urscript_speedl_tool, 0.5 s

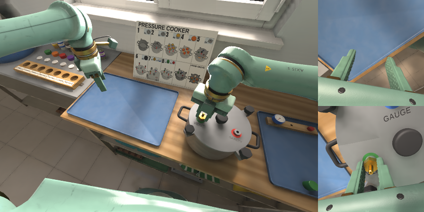R 160 390 239, -1 100 0, 84 1 -54, 22. L -222 343 362, 1 100 1, 31 1 -95, 56. Base. Head 8 54. Camera 1316, 0 81 59, 100 0 0

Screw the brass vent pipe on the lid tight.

speedl(in_tool([0.001, 0.002, 0.001, 0.01, -0.01, 2.15]), a=5) # right
rq_move(255) # right
speedl(in_tool([0.000, 0.000, 0.000, 0.00, 0.00, 0.00]), a=5) # left
rq_move(125) # left
set_base([0.000, 0.000, 0.000])
set_head([0.00, 0.00])
